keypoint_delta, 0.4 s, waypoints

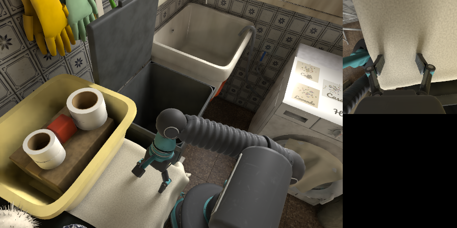R -12 663 250, -20 94 -29, -80 1 60, 77. Camera 1066, 6 79 62, 100 -8 0

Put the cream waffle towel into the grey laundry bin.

R500504501485500510510499490
